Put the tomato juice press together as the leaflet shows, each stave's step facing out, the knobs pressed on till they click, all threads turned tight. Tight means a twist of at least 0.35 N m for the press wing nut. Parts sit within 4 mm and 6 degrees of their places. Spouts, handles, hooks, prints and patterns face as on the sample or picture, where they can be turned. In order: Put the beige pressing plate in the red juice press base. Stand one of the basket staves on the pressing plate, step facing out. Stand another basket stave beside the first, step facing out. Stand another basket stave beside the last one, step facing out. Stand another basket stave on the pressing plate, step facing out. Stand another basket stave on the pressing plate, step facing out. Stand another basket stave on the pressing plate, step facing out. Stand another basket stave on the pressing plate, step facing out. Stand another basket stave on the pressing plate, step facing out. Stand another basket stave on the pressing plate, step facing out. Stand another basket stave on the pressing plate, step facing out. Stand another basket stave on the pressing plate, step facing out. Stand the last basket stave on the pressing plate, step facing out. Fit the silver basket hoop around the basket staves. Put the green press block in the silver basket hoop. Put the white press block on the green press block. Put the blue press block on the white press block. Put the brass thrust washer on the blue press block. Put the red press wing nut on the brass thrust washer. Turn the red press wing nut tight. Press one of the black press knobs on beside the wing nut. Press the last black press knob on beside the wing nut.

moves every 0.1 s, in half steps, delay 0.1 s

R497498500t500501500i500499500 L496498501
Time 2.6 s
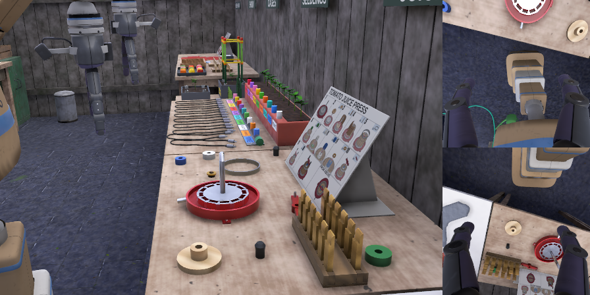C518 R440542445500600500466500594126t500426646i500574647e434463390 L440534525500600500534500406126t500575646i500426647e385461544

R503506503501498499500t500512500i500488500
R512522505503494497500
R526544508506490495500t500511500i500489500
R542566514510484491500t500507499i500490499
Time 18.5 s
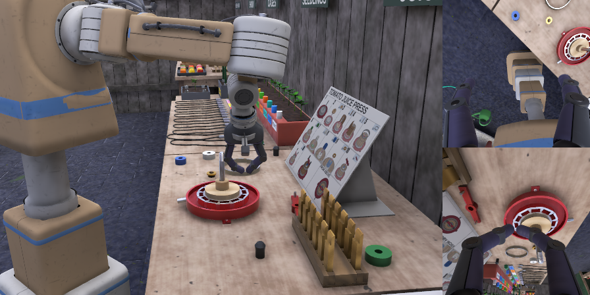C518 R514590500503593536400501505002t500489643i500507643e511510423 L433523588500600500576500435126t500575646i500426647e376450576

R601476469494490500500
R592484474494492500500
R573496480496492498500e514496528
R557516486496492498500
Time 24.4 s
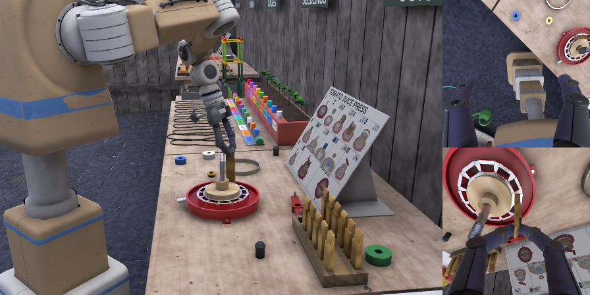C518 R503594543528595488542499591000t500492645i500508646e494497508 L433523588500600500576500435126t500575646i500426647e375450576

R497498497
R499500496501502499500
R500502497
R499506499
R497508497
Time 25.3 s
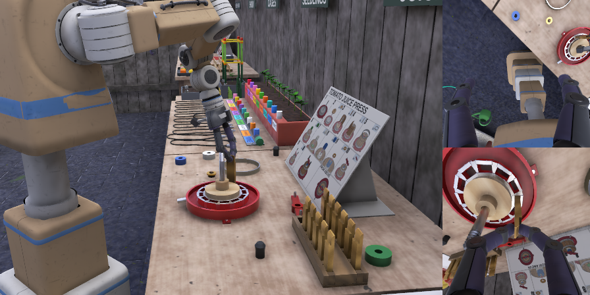C518 R503597542529595489543498590000t500492645i500508646e494499509 L433523588500600500576500435126t500575646i500426647e375450576

R496508498t500514493i500479489
R497506497t500504498i500493497
Rt500499500i500501500
R499498499t500497500i500503500
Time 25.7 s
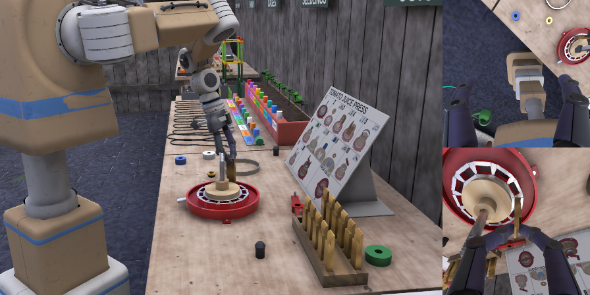C518 R503599542529595489543498590002t500491645i500509646e494501509 L433523588500600500576500435126t500575646i500426647e375450576

Rt500496500i500504500
hold
hold
R497482497
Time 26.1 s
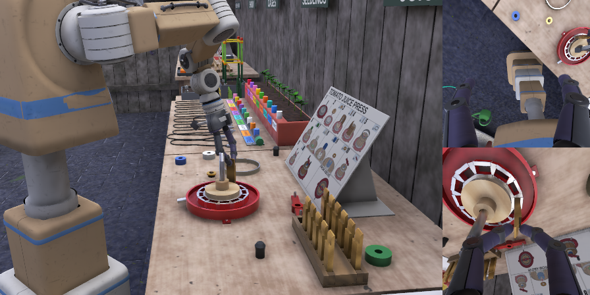C518 R503599542529595489543498590009t500487645i500513646e494501509 L433523588500600500576500435126t500575646i500426647e375450576

R497464497503500500500t500497500i500502500
R504448496506504500500i500503500
R515440492508512503500
R528446486511516503500t500499501
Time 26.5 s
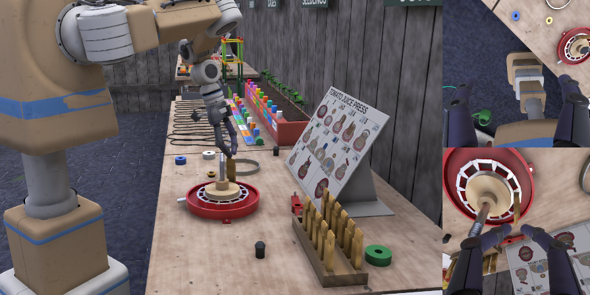C518 R504591542528595491545495589014t500484645i500515646e496497507 L433523588500600500576500435126t500575646i500426647e375450576

R540462475512518505500t500499501e538472450
R552478459517524507500
R560492444518528508500
R566498424521534511500
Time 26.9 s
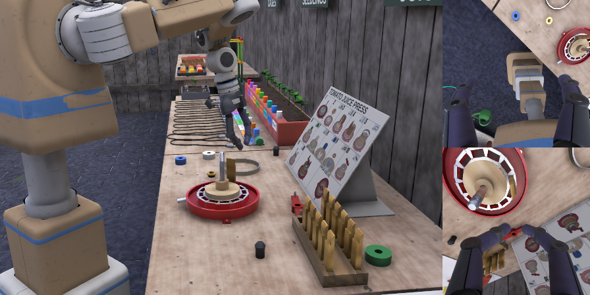C518 R514585536523597498559488580016t500483646i500516646e505490495 L433523588500600500576500435126t500575646i500426647e375449576

R566500411523536511500
R563502406523536514500
R559502401522538515500
R555500402520538517500
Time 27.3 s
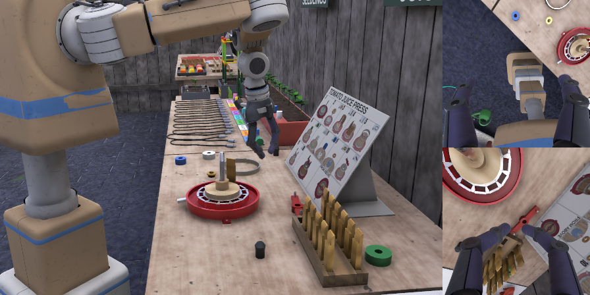C518 R528586517514599509579483559016t500483646i500516646e517493466 L434523588500600500576500435126t500575646i500426647e375449576

R552500399520538517500
R549500399519536518500
R548502401517536519500
R540504413513532518500
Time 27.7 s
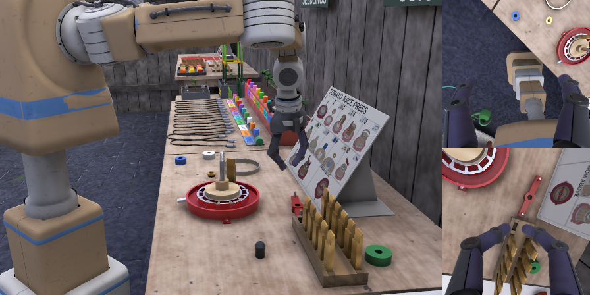C518 R540586495505597522594488532016t500483646i500516646e516499436 L433523588500600500576500435126t500575646i500426647e375449576

R532508428511528515500
R523522445509524513500
R515536460508520512500
R508538476504512507500
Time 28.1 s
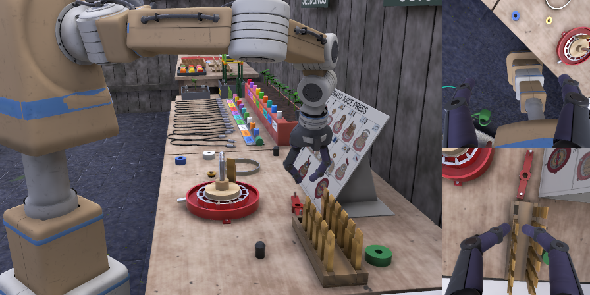C518 R546591481499595530599498512016t500483646i500516646e512504423 L433523588500600500576500435126t500575646i500426647e375450576

R502532490
R497520497
hold
hold
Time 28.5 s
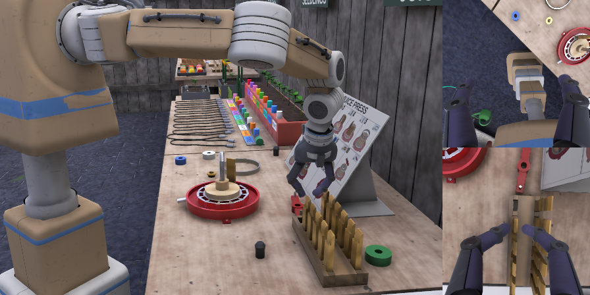C518 R547597479498595531600500508016t500483646i500516646e512506424 L433523588500600500576500435126t500575646i500426647e375450576

hold
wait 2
R497496503
hold
R496496501
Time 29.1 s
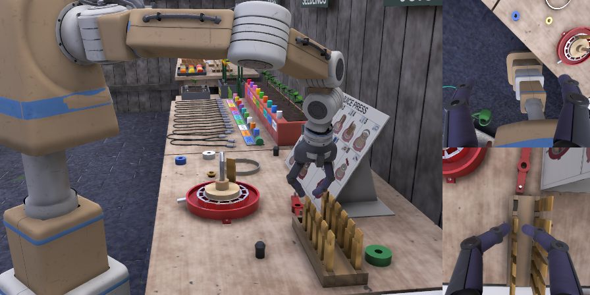C518 R547597479498595531600500508016t500483646i500516646e512506424 L433523588500600500576500435126t500575646i500426647e375450576

hold
hold
R497506500
R496516501t500506500i500496501
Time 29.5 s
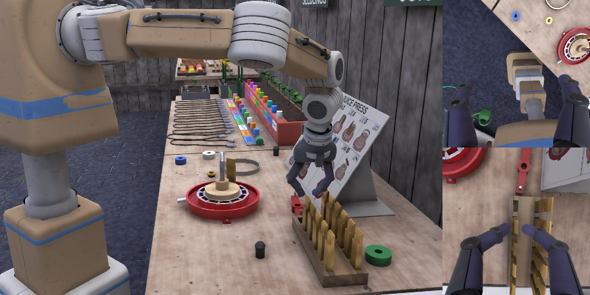C518 R547597479498595531600499508016t500483646i500516646e512506424 L433523588500600500576500435126t500575646i500426647e375450576

R494520500
R496518501500502500500t500506500i500496500
R497510500t500506500i500494500
R497500500t500506500i500494500
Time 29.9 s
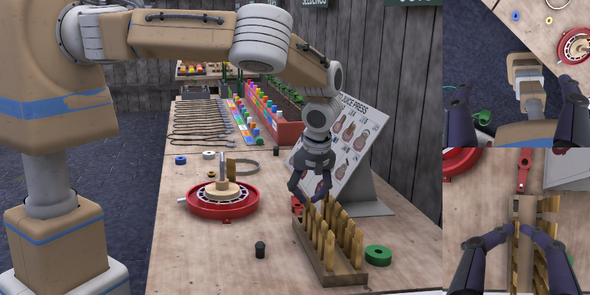C518 R547602480498595531600500507007t500489646i500513647e513507425 L433523588500600500576500435126t500575646i500426647e375450576

Rt500505500
Rt500507496i500488494
Rt500515491i500477487
Rt500521487i500468480
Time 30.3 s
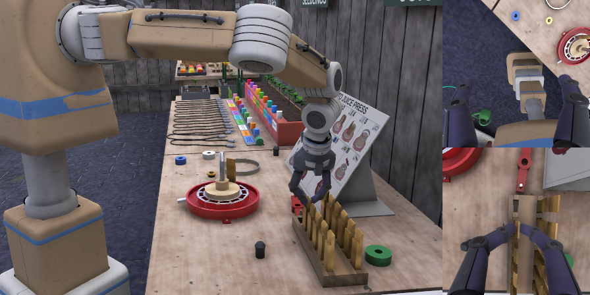C518 R547602480498595531600500507002t500492647i500510647e513507425 L433523588500600500576500435126t500575646i500426647e375450576

R497494500i500470482
R497478500i500470482
R494460500500498500500
R494446503500488500500
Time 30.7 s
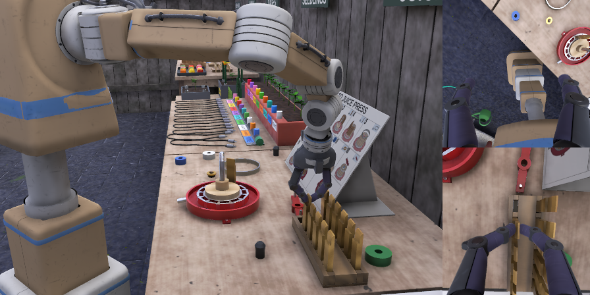C518 R547600480498595531600500507000t500493646i500510646e512507425 L433523588500600500576500435126t500575646i500426647e375450576

R494442508500474500500
R489450518500456500500
R485460525500440500500
R480472532500434500500
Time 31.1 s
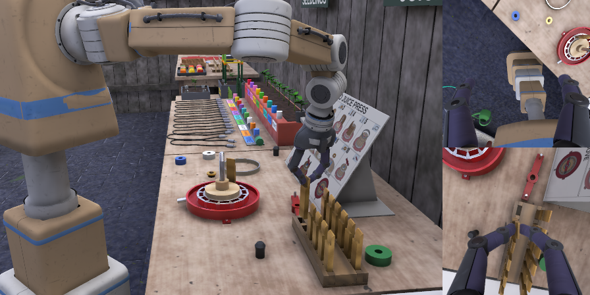C518 R545589482491595529595499532000t500493645i500510646e513504426 L433523588500600500576500435126t500575646i500426647e375450576

R477482537500432500500
R475490541500432500500
R474494543499432499500
R472494541499432499500e509482588
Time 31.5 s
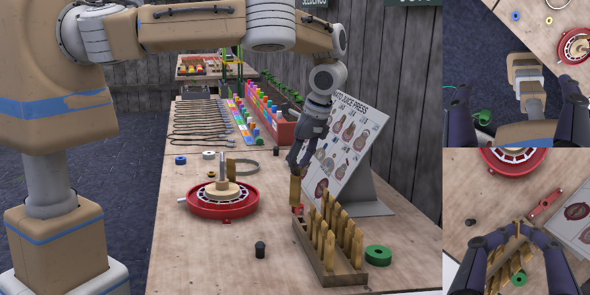C518 R541586490478595521567499574000t500493645i500510646e517501439 L433523588500600500576500435126t500575646i500426647e375450576

R472494541500430500500e505482592
R474494543500430500500e498486599
R472494544500430500500
R471494542500432500500
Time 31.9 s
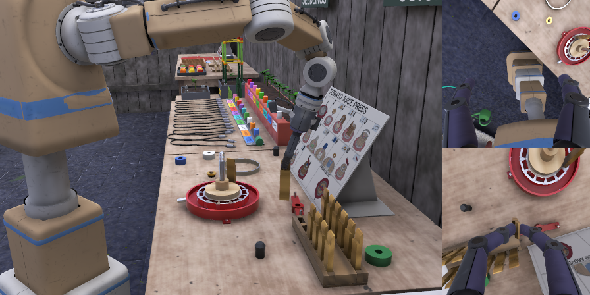C518 R536586499470595507521499598000t500493645i500510646e518497458 L433523588500600500576500435126t500575646i500426647e375450576

R471496542500432500500
R471496542500432500500
R471494540501432499500
R471494540501430499500
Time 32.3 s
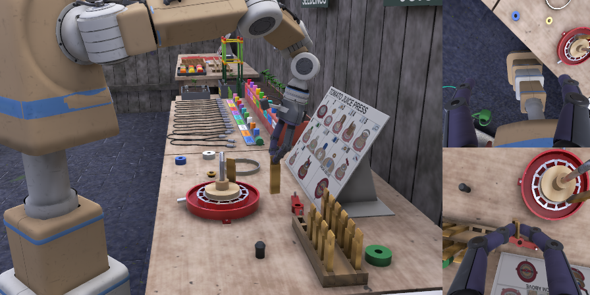C518 R530585508470595492470499595000t500493645i500510646e514495477 L433523588500600500576500435126t500575646i500426647e375449576

R470494541500432500500
R470496541500434500500
R470496541500432500500e457506569
R471494540500432500500e459508562
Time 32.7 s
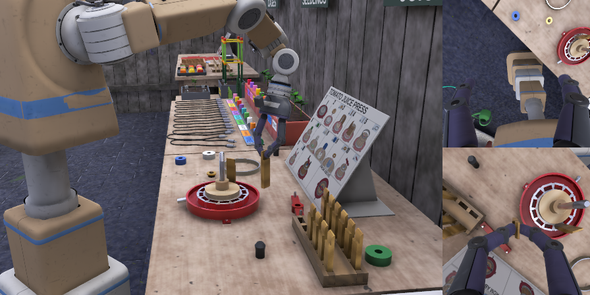C518 R525585517478595478426498567000t500493645i500510646e507493492 L433523588500600500576500435126t500575646i500426647e375449576

R471494540500432500500
R468496539500432500500
R468496539500432500500
R470498538501432499500e463502536
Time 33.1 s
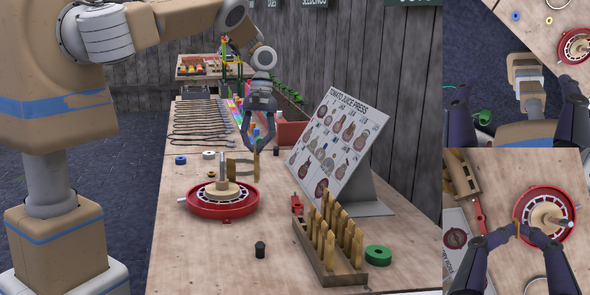C518 R520585526491595470402498522000t500493645i500510646e499493503 L433523588500600500576500435126t500575646i500426647e375449576

R471502537501432499500e469510531
R473512533500432500500e472516528
R474522528500434500500e478518523
R478526520500440500500e489518512
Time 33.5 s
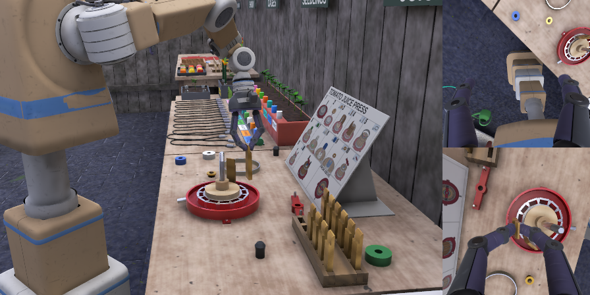C518 R515587535507595470404498471000t500493645i500510646e492493509 L433523588500600500576500435126t500575646i500426647e375449576

R481522512500450500500e497514505
R476520506500470500500e497518505
R470516505
R477508502
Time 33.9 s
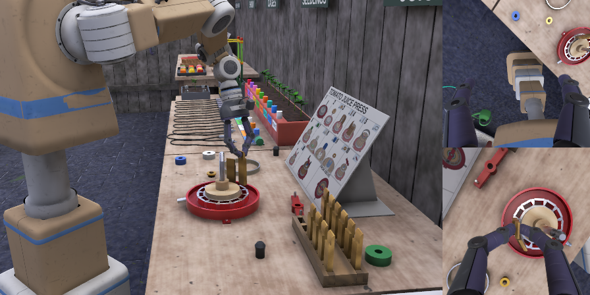C518 R511592538516595473417498444000t500493645i500510646e491496511 L433524588500600500576500435126t500575646i500426647e375449576

R490500498501500501500
hold
hold
hold
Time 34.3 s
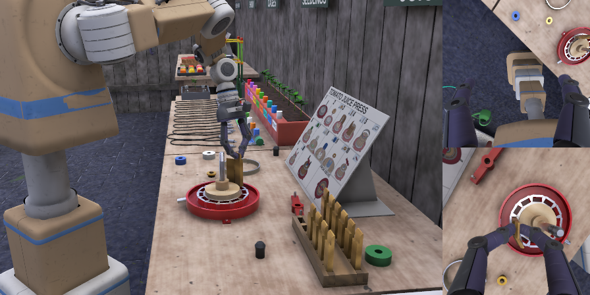C518 R509593538515595474417498444000t500493645i500510646e491497511 L433523588500600500576500435126t500575646i500426647e375450576

hold
R499498496
hold
Rt500520489i500469481
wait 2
R497498497499500499500
R499500499
